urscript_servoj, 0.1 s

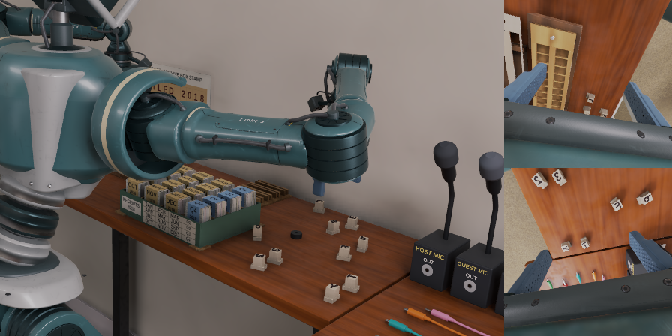R joints 113 80 -99 115 -80 100 -55, 369 -376 987, 0 2 -100, 100 1 0, 110. L joints 134 66 -125 117 -73 89 135, 380 309 986, -1 1 -100, -100 0 1, 110. Torso joints 336. Base. Camera -620 -1021 1377, 72 63 -30, 67 -74 5
servoj([1.9742, 1.4047, -1.7302, 2.0003, -1.3913, 1.7491, -0.9670]) # right
rq_move(1) # right
servoj([2.3401, 1.1602, -2.1892, 2.0471, -1.2705, 1.5488, 2.3600]) # left
rq_move(0) # left
set_torso([0.336])
set_base([0.000, 0.000, 0.0000])

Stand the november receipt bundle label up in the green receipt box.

servoj([1.9721, 1.4058, -1.7272, 1.9813, -1.4016, 1.7573, -0.9870]) # right
